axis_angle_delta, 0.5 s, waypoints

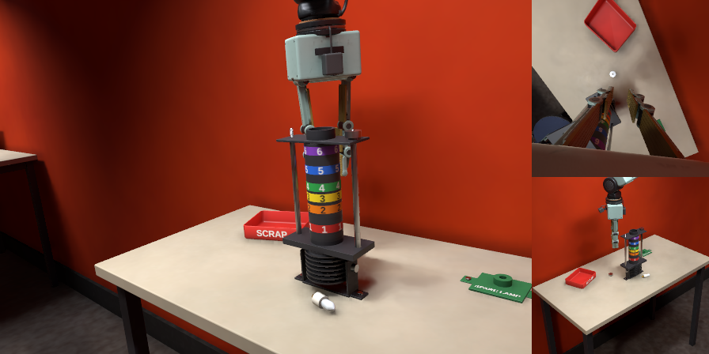R 980 272 201, 1 0 -100, 81 -59 1, 36. Camera 296 -209 378, 70 67 -22, 67 -73 -9

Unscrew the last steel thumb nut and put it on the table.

position: -3.0 -9.2 11.2; rotation: 0.00 0.04 -1.00 21.9
